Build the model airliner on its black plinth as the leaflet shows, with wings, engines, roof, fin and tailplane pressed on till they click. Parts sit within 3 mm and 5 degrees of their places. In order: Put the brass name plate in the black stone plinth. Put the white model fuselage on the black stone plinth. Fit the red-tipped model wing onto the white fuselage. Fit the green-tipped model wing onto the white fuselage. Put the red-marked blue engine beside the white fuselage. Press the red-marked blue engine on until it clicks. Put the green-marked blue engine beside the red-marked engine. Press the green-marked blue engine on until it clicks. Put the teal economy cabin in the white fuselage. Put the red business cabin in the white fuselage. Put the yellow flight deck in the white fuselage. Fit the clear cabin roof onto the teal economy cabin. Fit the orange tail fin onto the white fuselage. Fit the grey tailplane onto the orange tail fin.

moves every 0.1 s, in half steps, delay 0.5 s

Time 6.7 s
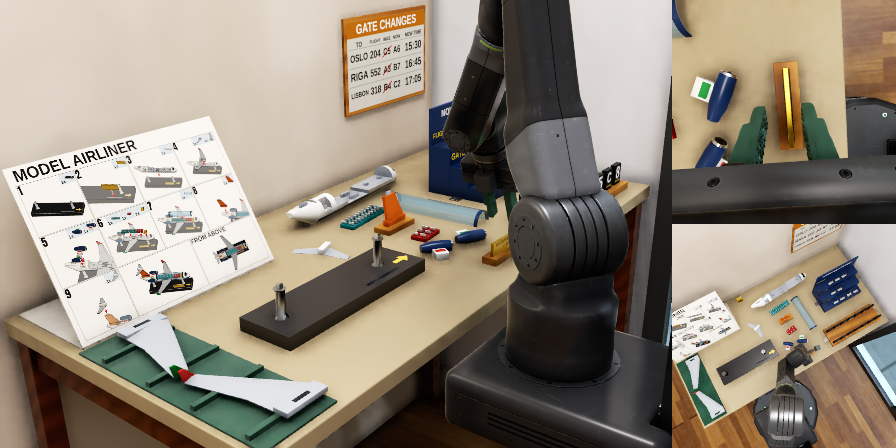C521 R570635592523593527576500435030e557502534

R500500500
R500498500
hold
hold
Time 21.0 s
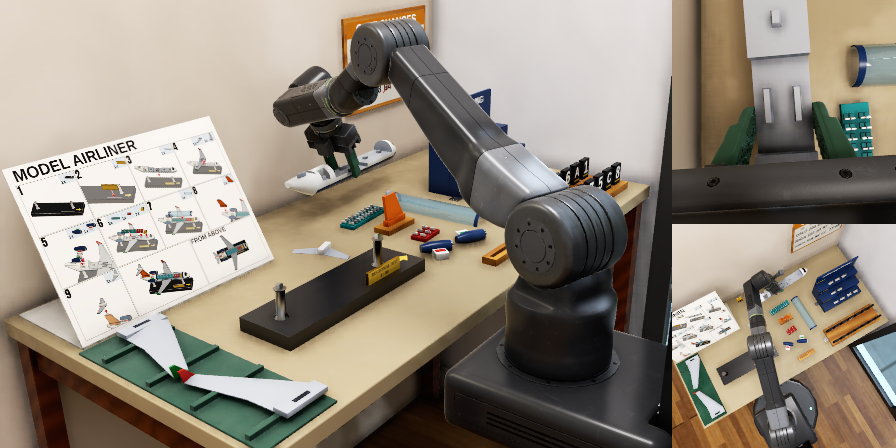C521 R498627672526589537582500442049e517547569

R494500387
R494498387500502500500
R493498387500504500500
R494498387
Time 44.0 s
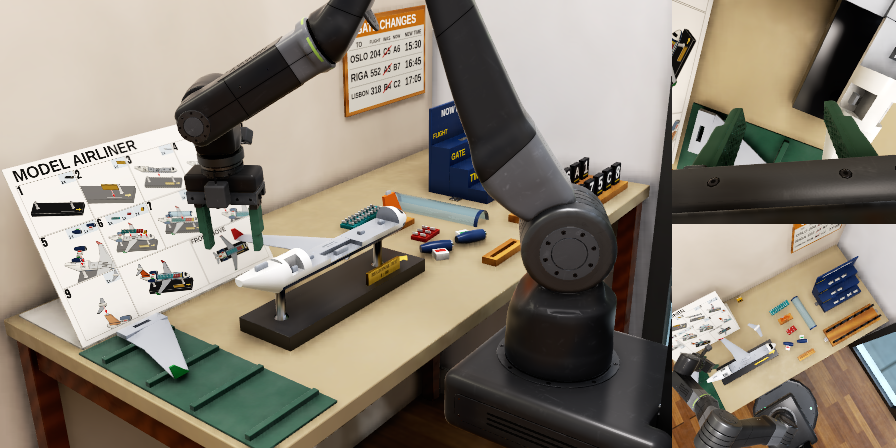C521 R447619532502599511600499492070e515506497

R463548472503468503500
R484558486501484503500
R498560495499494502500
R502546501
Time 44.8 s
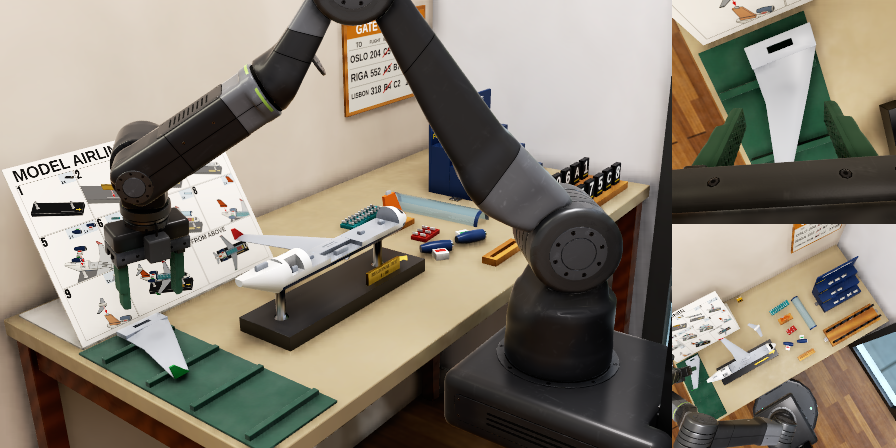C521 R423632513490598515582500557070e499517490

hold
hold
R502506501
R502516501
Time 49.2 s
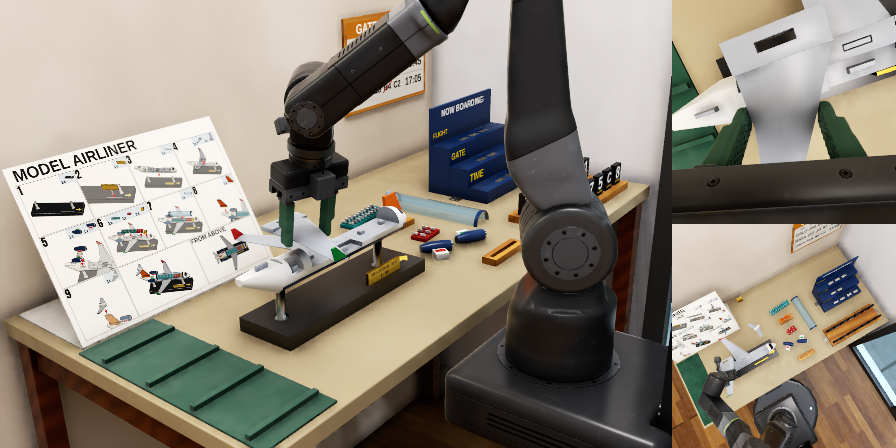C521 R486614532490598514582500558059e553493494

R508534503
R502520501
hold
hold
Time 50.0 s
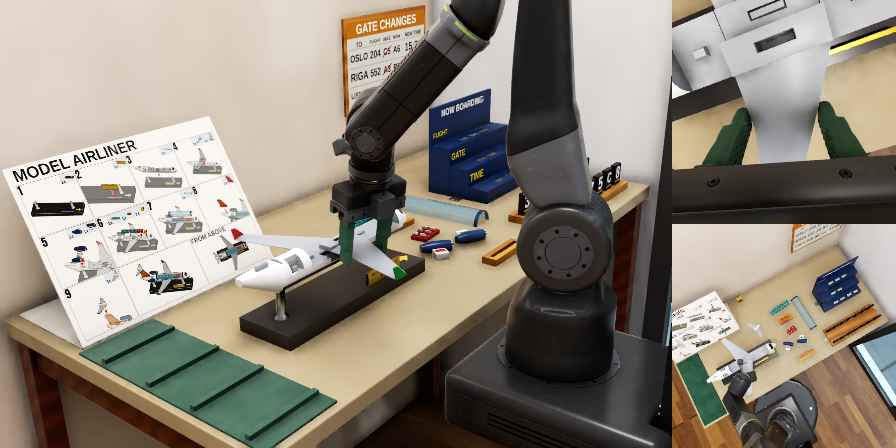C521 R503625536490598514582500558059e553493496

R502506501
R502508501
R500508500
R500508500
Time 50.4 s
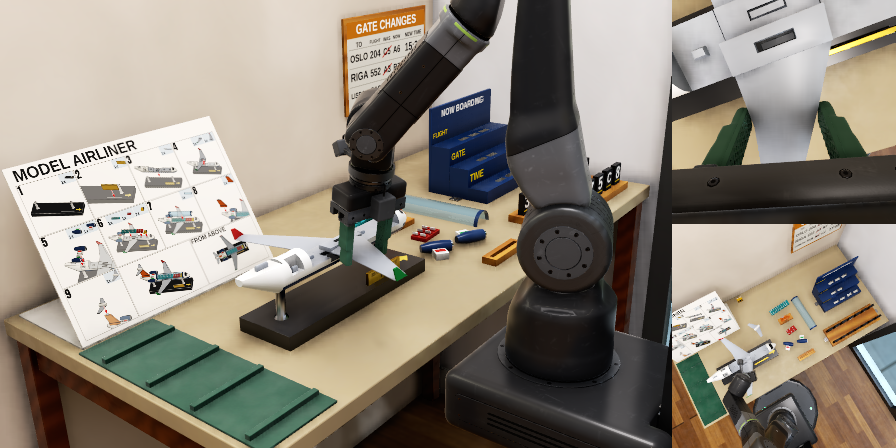C521 R503625536490598514582500558059e553493496

R501506503
R503502503498500499500
R504502501496500499500
R501500498494500498500
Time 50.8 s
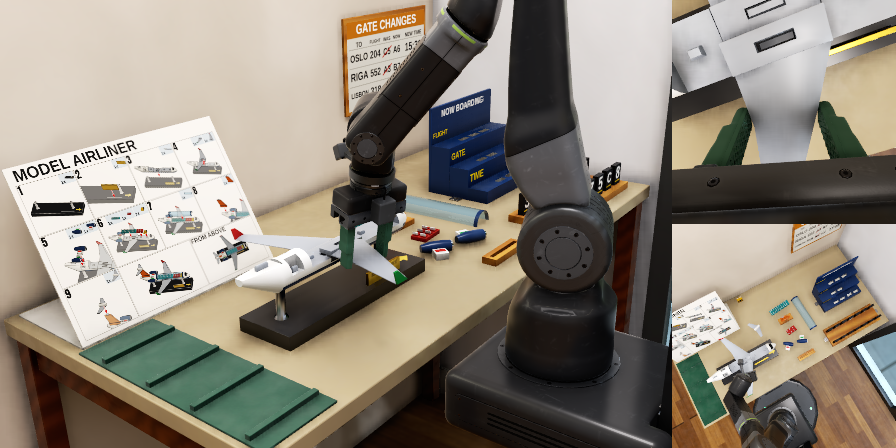C521 R503627536490598514582500557059e551493496

R497500497495500496500
R498500495495500496500
R499500496493500495500
R503500497493498495500
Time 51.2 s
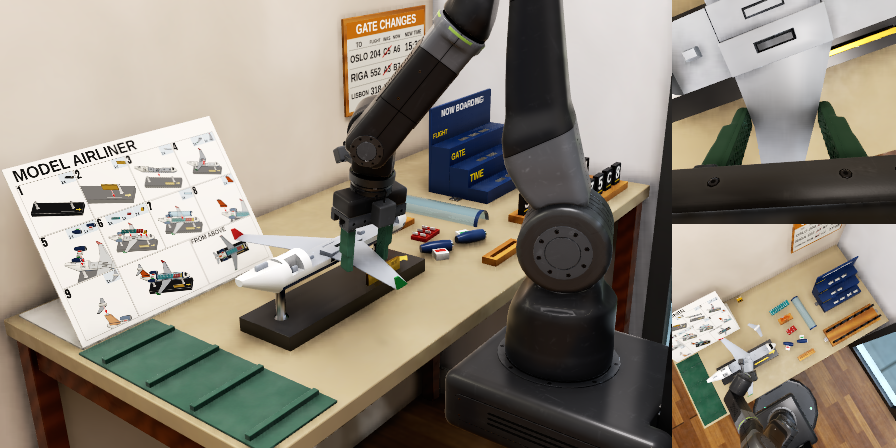C521 R503628536490599513582500558059e549494497

R503502499491498495500
R502502501489500494500
R501502503490500492500
R499502502490500492500
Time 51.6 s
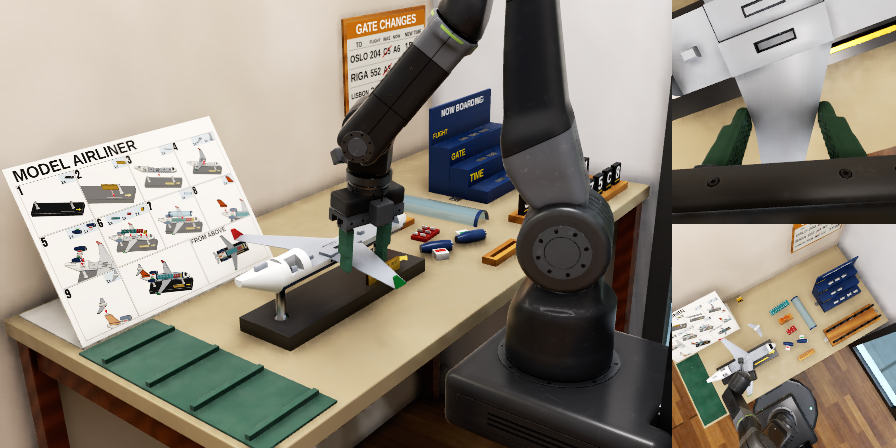C521 R503628536493599509582500557059e548494498

R498500499492500493500
R500500500491500495500
R499500497493500495500
R497500497
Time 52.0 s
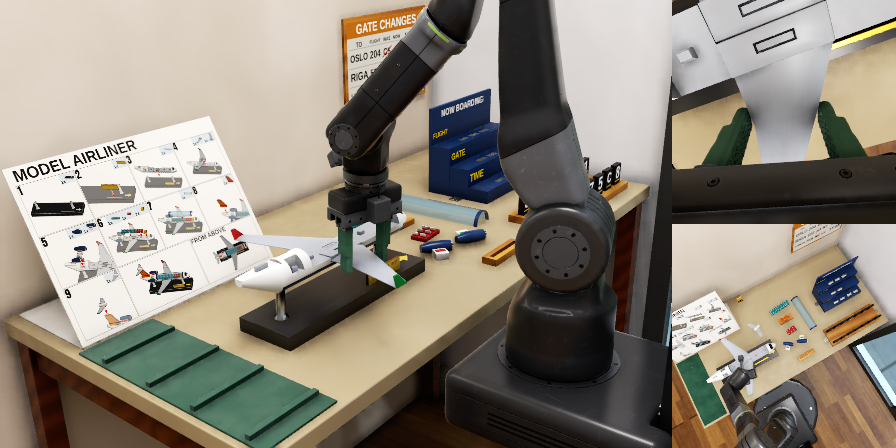C521 R503628536498600502582501558059e545495500

R494500498
hold
hold
R494500498499498502509
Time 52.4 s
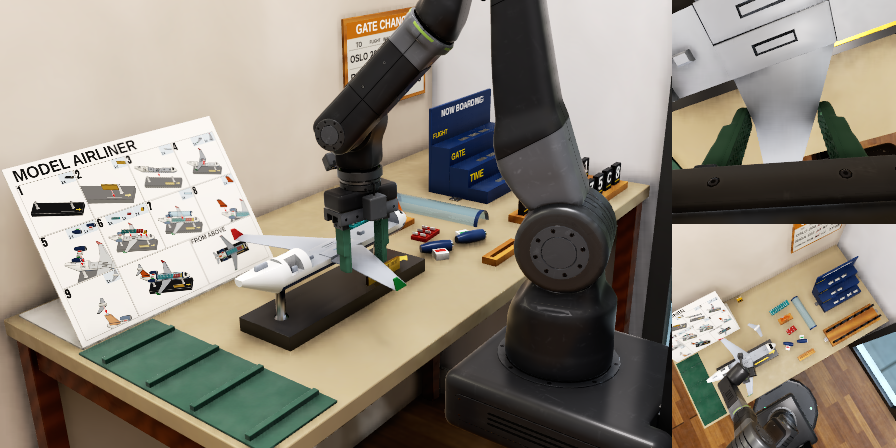C521 R503628536502600496582500557059e543495502

hold
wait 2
R494500498
R494500498499498502509
hold
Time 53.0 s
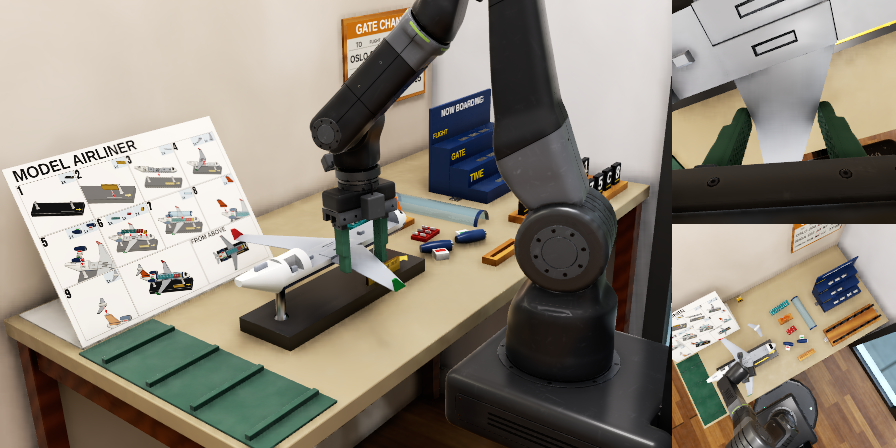C521 R503628536503600496582500557059e542496502

R494500500
hold
hold
R494498500500500513500
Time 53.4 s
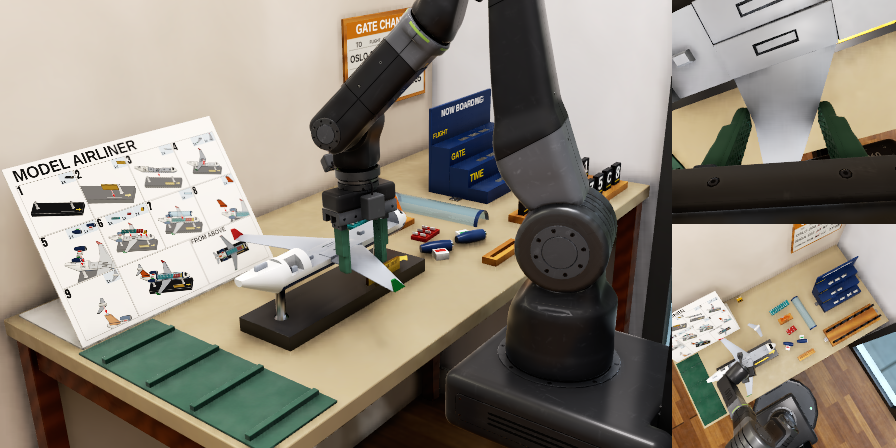C521 R503628536503600495582500557060e542496502

R494494500499500525500
R494492500492500529500
R494492500486502527500
R490492505488512521500
R486494508492526516500
R485496512497532509500
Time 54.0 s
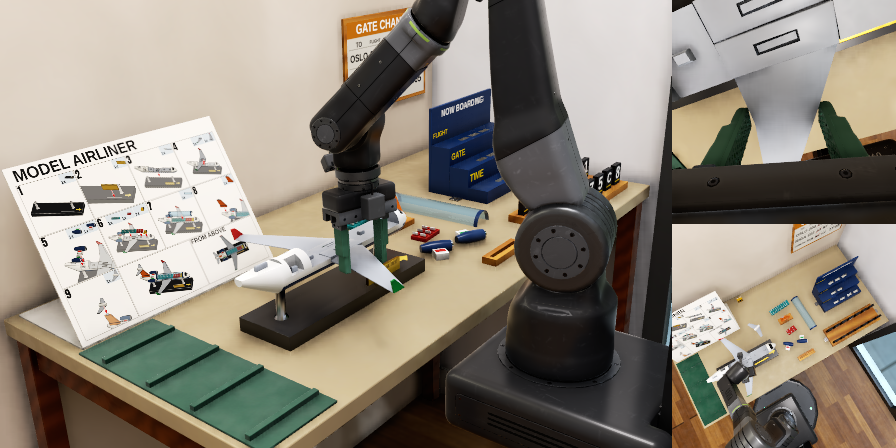C521 R502628535499600495582504557060e545495501

R486498514500534506500
R487500517502534505500
R489500517503534503500
R492498516501534503500
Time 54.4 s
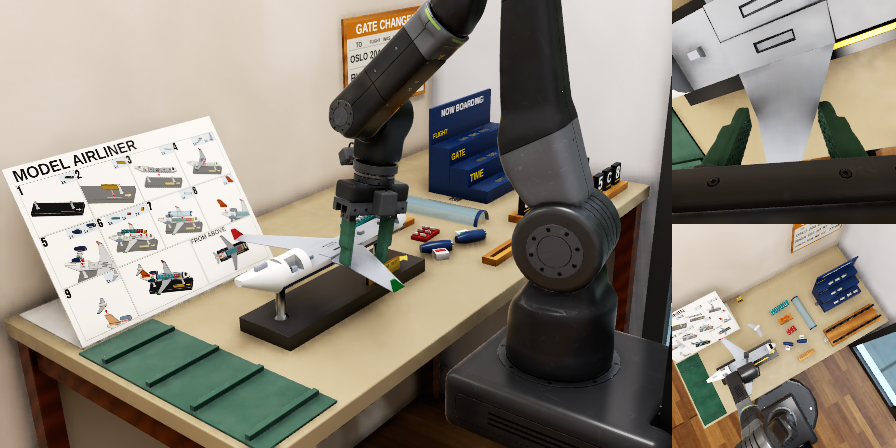C521 R502627536482598488584522550060e549494502

R492498516501534503500
R491498518501536503500
R494498517502536501500
R494498517501536503509
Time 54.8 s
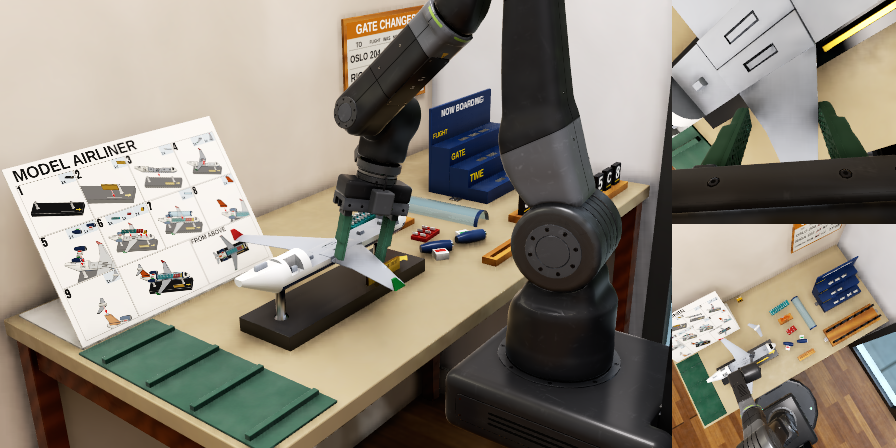C521 R501627539477597492593525528060e550494502

R494500515501536503500
R494498517501536503500
R494498515502532501509
R494502511499520491500
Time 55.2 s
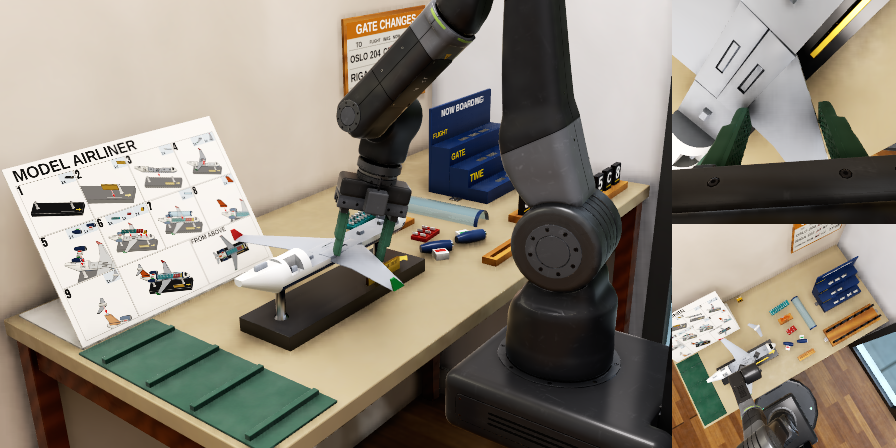C521 R500627542476597498597524503060e550494502

R493504506498508482500
R494504504498502487500
R494506504500502494500
hold
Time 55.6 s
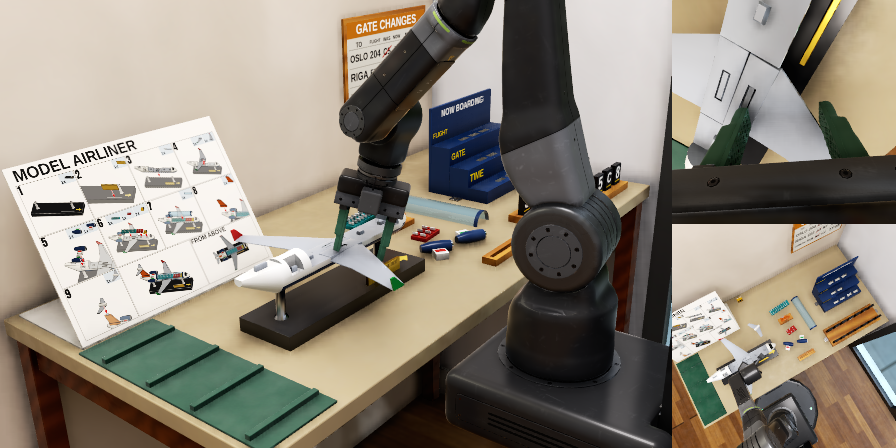C521 R501627544477597504595524479061e550494501

hold
R494506504499502497510
R498508506496502492504
R500508506497502486500
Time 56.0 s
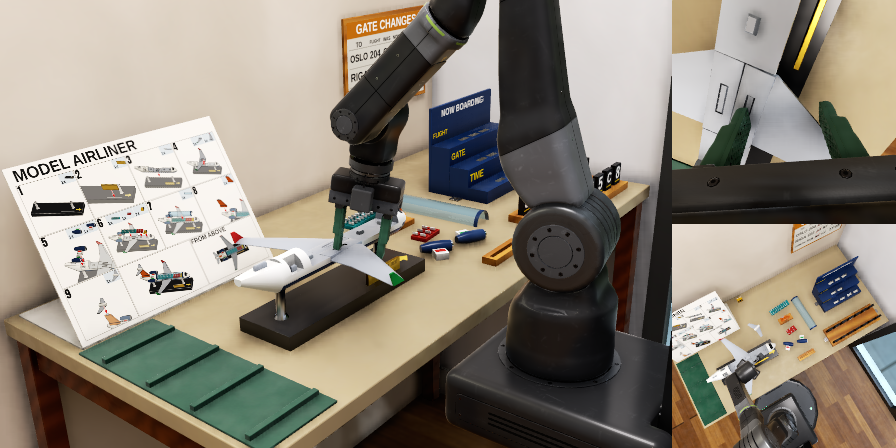C521 R501627545485599504595516474061e547494502

R502508505498496482500
R503510503497492484500
R503516503496494488500
R504522499
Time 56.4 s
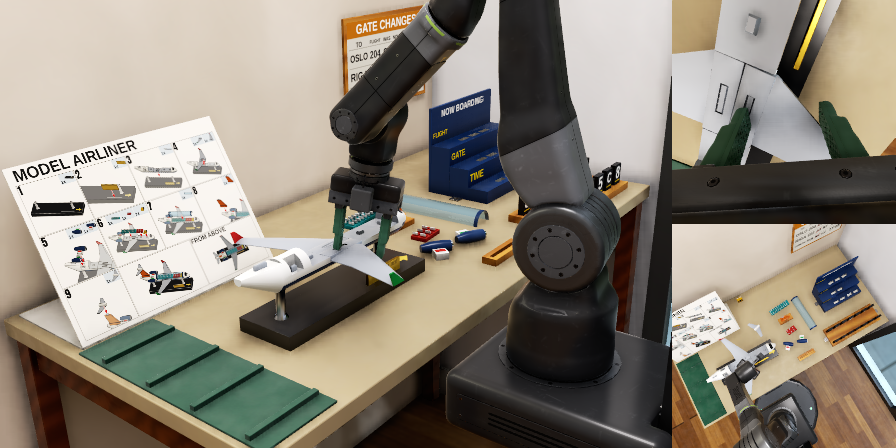C521 R501626545485599504595515474064e547495503

R504524499
R506528500
R506528500498500493500
hold
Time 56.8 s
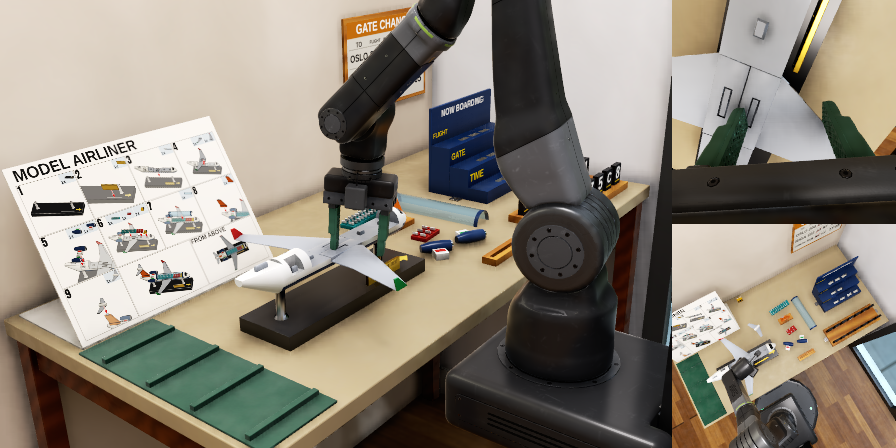C521 R500626546494600502597506477065e544495504

R506520500
R506510500
R506506500
R506502500
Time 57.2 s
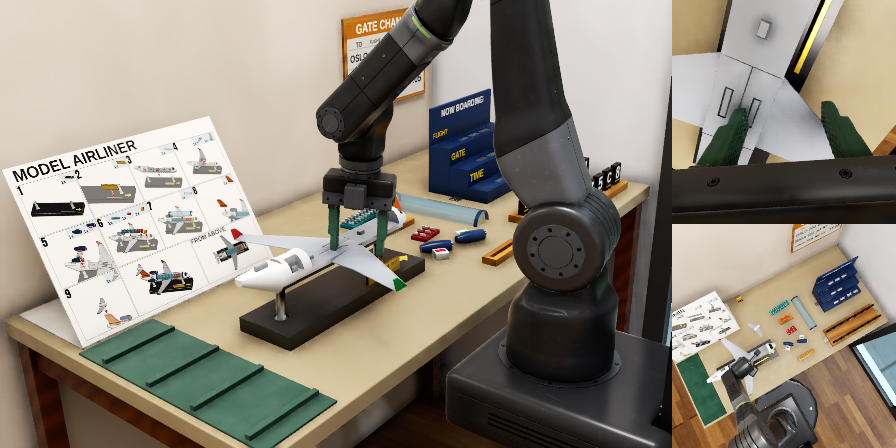C521 R500627546493600502597508478065e544495504

R506502500
R504502499
hold
hold
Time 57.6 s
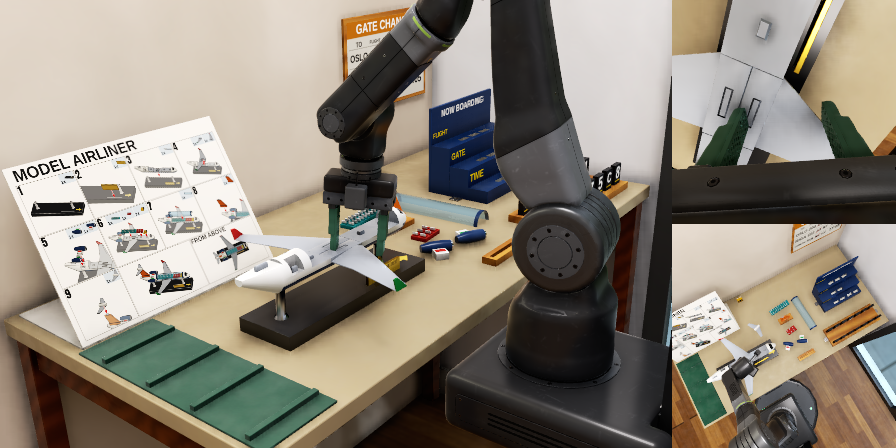C521 R500626546493600501597507478065e544496504

R504490499501500498517
R504476499
R504454501
R505440504
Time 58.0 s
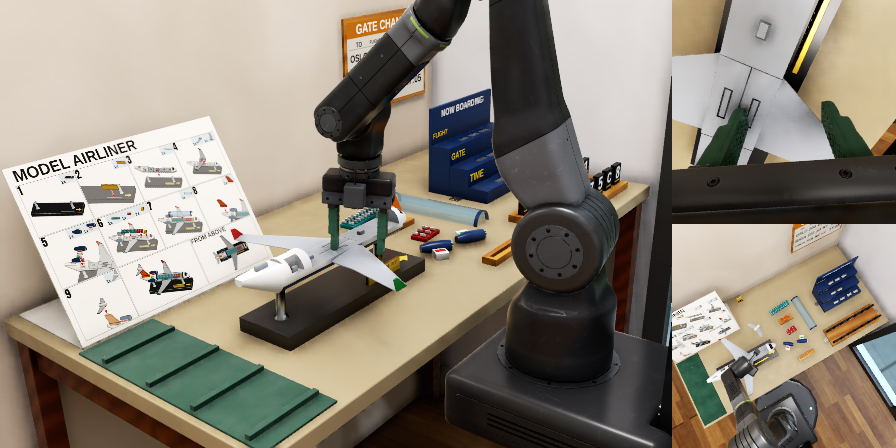C521 R500626546495600501597505478065e544496504

R515438518503496499500
R527452536503490497500
R544474559505486498500
R555496576508482496500
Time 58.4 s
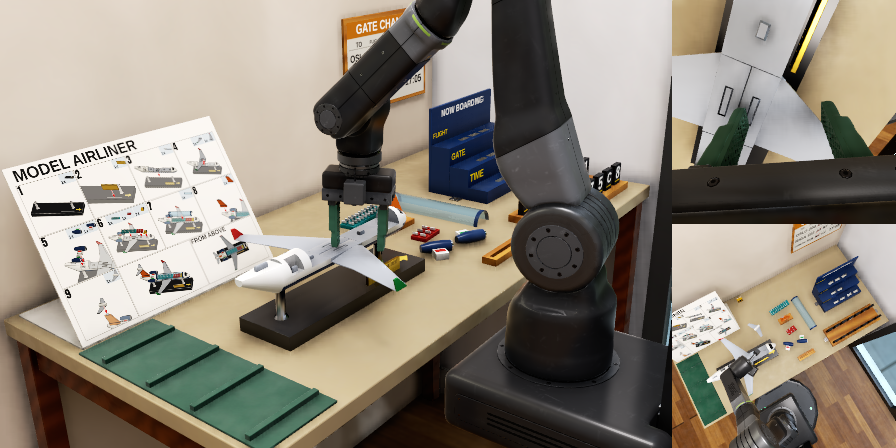C521 R501623546496600501597504478066e548494502

R563506585510480497500
R566510588511478498500
R567510591511478498500
R565512590512478496500
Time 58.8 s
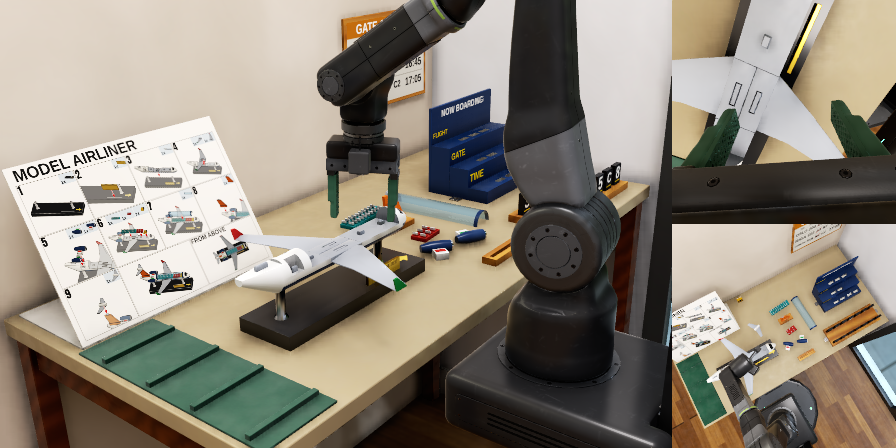C521 R505611552497600503598503482082e556493499

R565512590513478498500
R563512589513478498500
R560520581511480498500
R550532572509482499500
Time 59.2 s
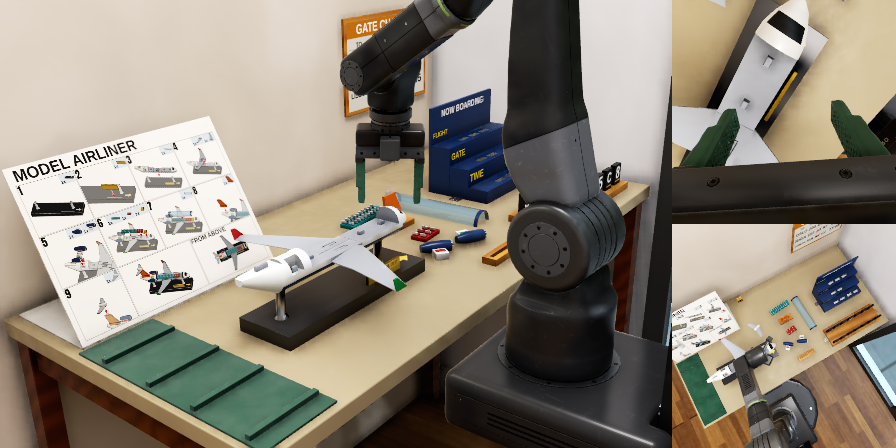C521 R518612570497600509600503498082e555494505

R537554550509488499500
R523574530506492500500
R509584512
R503582503
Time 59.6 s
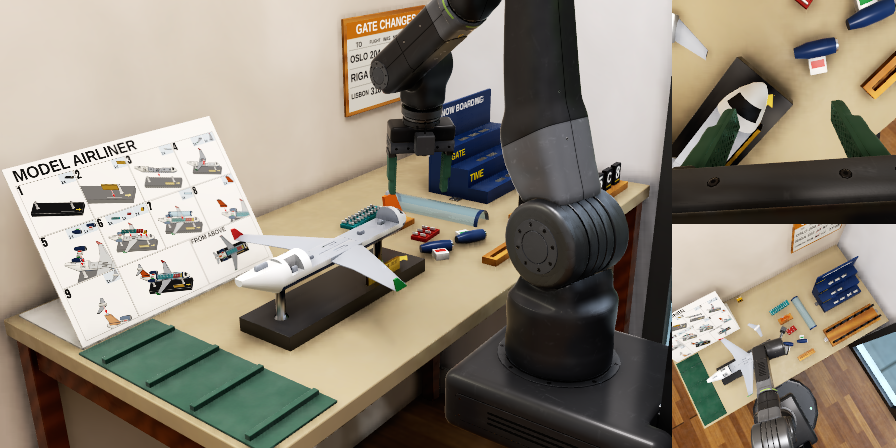C521 R532615588497599516599501514082e554496515

R501564498
R499540497
R499518497
hold
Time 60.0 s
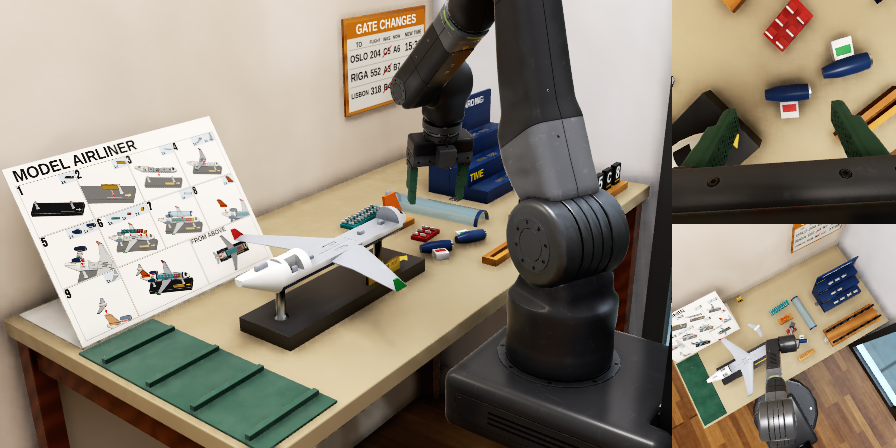C521 R539628598495598520598501522082e551500529

R501500498
hold
hold
hold
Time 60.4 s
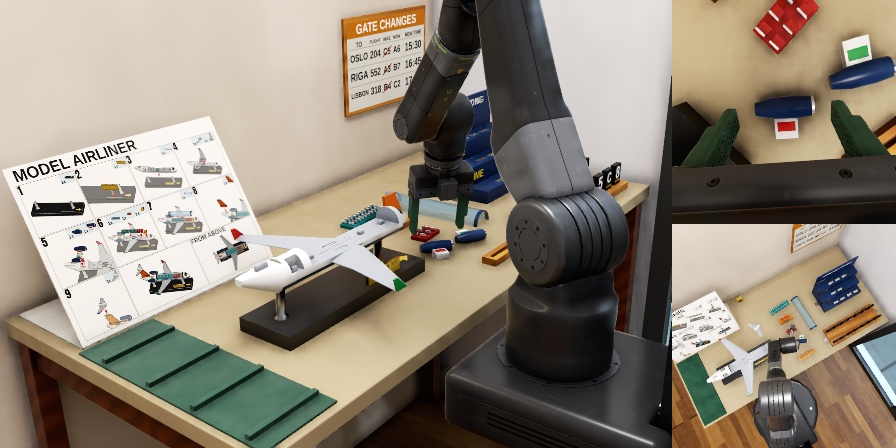C521 R539640598495598520598500522082e547505537

hold
R499498496
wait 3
R501506498
R501516498
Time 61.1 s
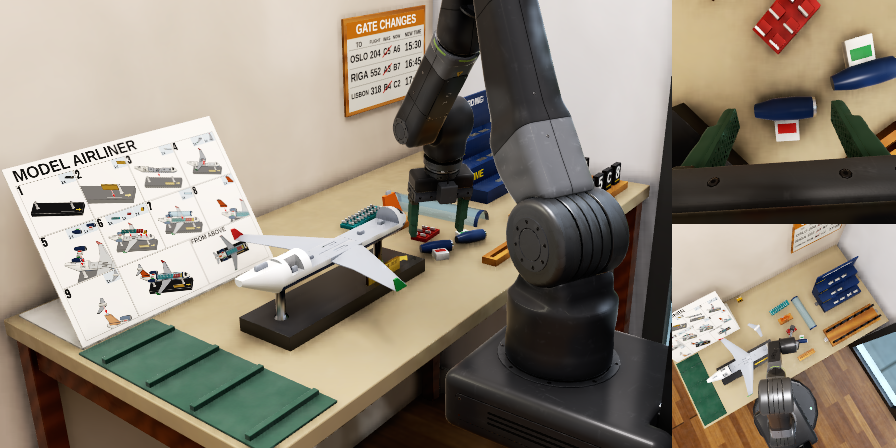C521 R539640598495598520598500522082e547505537

R501526498
R500532500500502500500
R500532500
R501528498
R501518498
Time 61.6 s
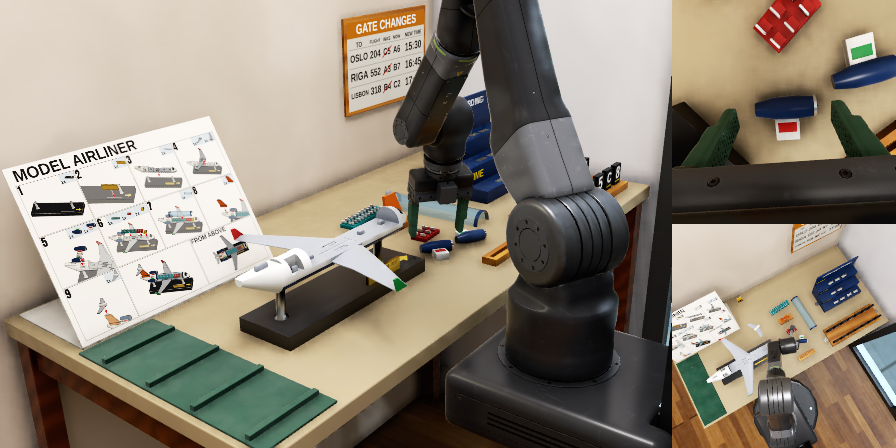C521 R539641598495598520598500522082e546505538

R501510498
hold
hold
hold
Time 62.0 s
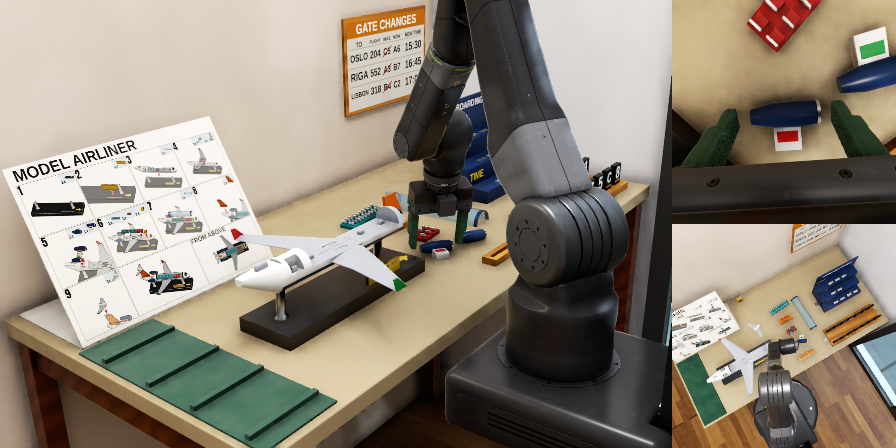C521 R539648598495598520598500521082e544509543

R501498496500500500460
R501498498500500500460
R501500498500500500460
R501500498
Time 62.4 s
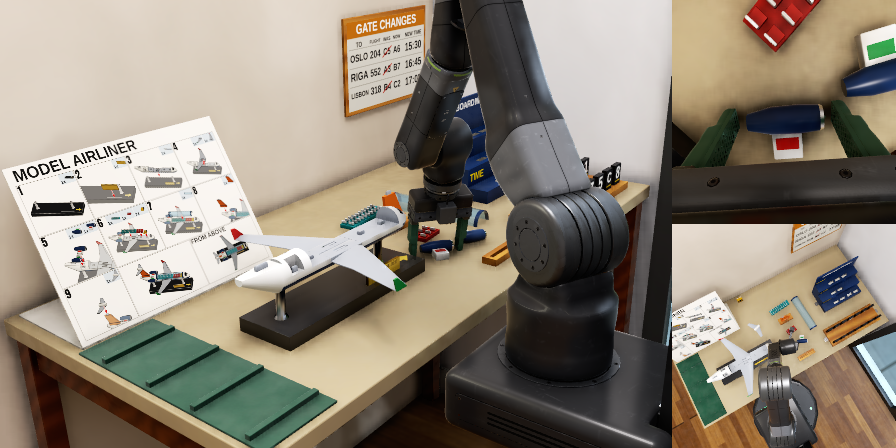C521 R539650598495598520598500521082e543510544

R501498498500500500460
R501498498500500500490
R501492498500500500490
R501480498500500500490
R501458498
R501434498
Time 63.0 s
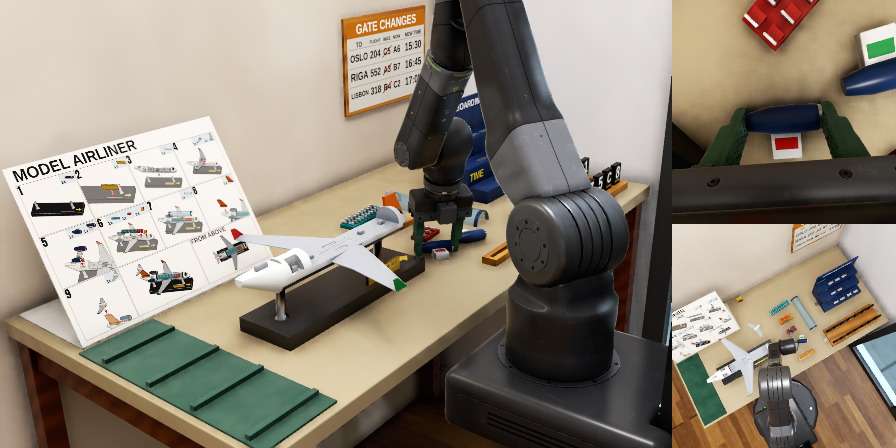C521 R539650598495598520598500521062e543510544

R501414498
R499402497
R497400497
R496402494501498498500
R485416484500496500500
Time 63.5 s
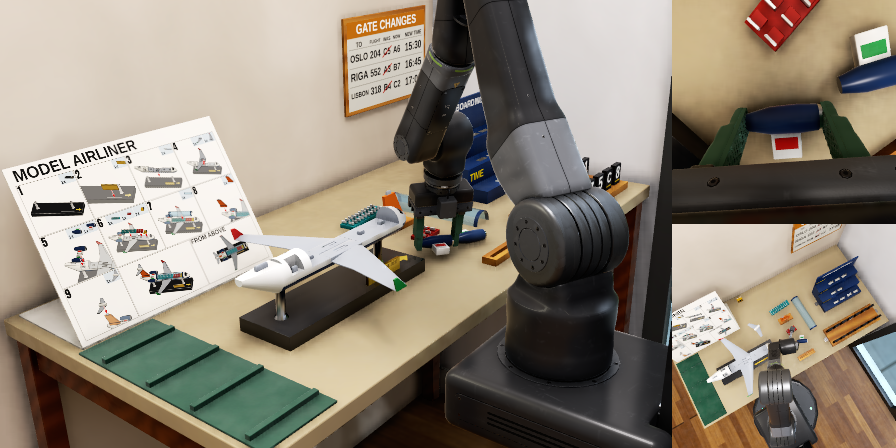C521 R539644598495598520598500521062e546505538

R469438469500492500500
R450464452500486500500
R436486436500482500500
R427498426500480500500
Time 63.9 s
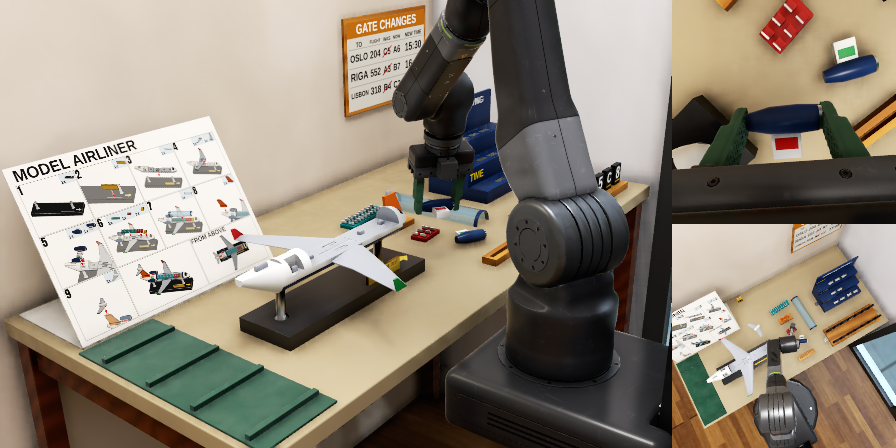C521 R539623598495598520598500521062e554498522

R424504423499478502500
R421504424499478502500
R421504424499480502500
R422504422497480501500
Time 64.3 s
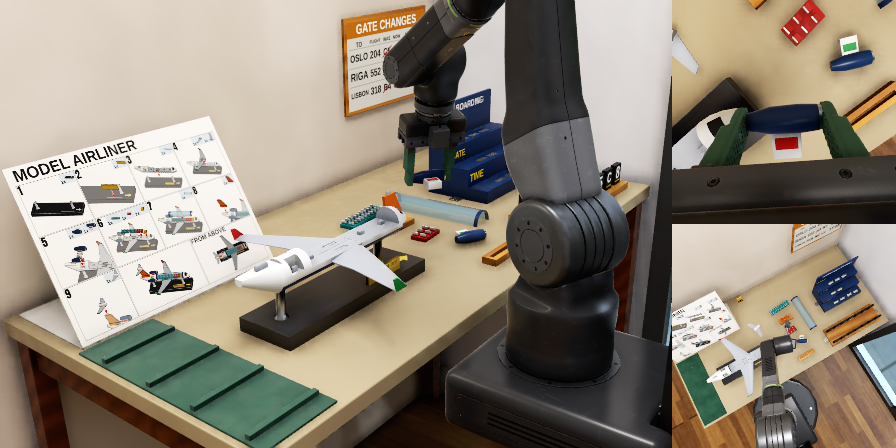C521 R531612590494598520596500529062e556494510

R422504422497478501500
R422504422499478502500
R422504422499478502500
R421504424499478502500
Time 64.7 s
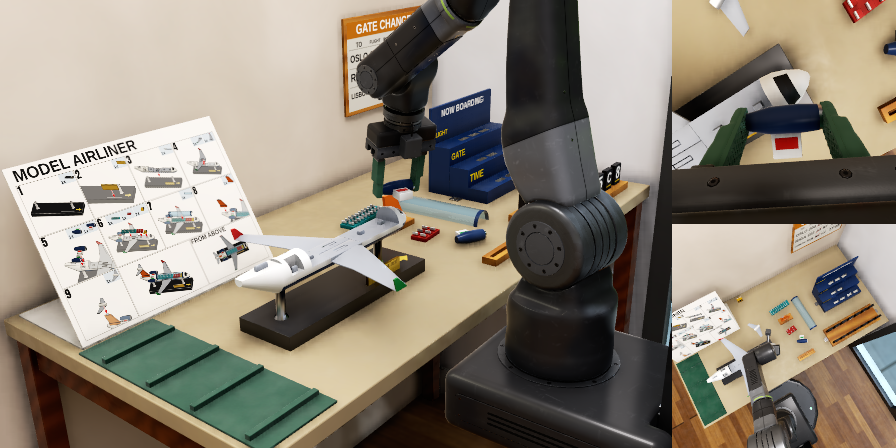C521 R514612575491598520590499543062e555493503

R421504424499478502500
R423504425498480499500
R423504425498480499500
R428506429499480502500
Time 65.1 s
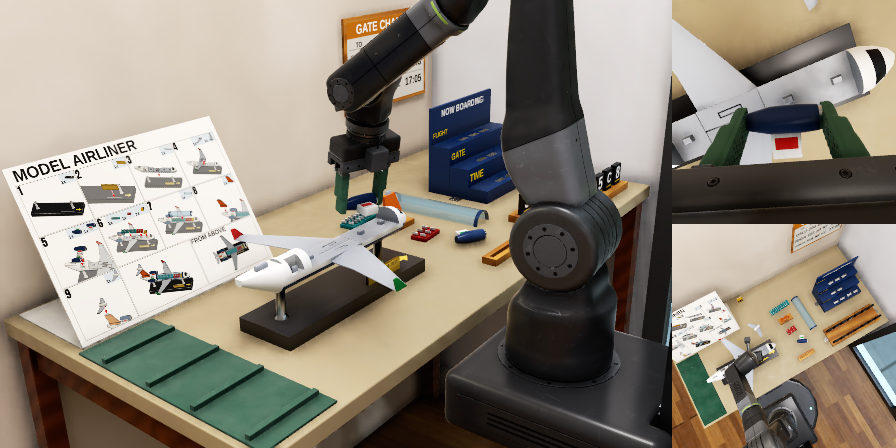C521 R498613558488598518583500556062e552493500

R439508439499482502500
R456508456497488501500
R475508476497494501500
R489506490
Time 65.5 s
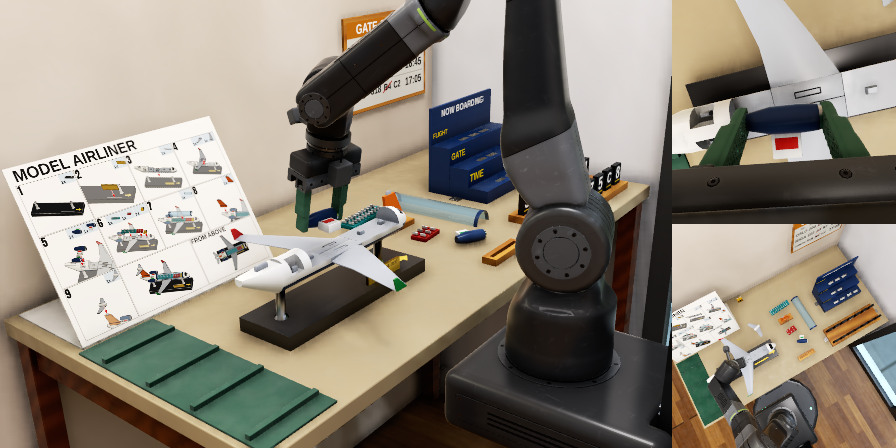C521 R481614543486598516573499568062e546494497

R497502497
R500500500500498500500
hold
hold
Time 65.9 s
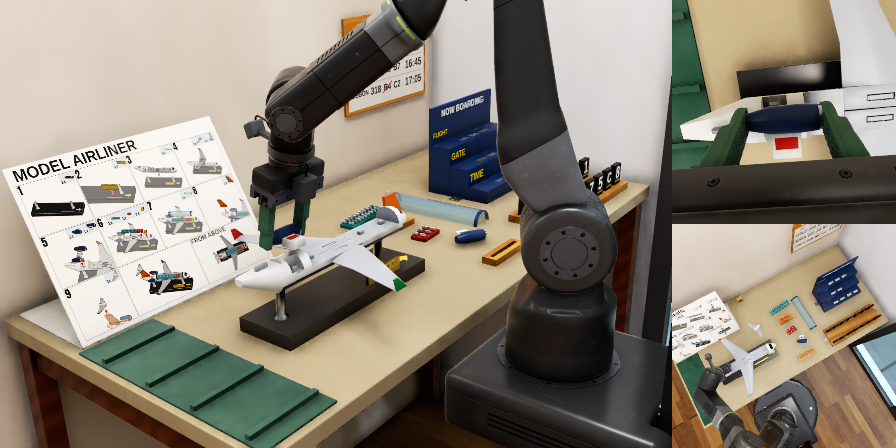C521 R470616531485598514565500576062e540496495

R496500505
R490502511
R482506519
R479506522
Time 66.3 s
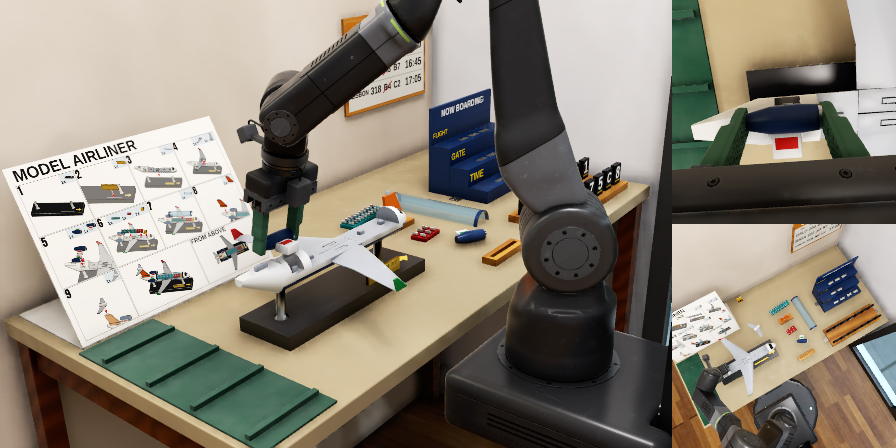C521 R469616531484598513564500577062e540496495

R480504518494500504500
R487504512491500507500
R493502508488500510500
R497504503488500510500
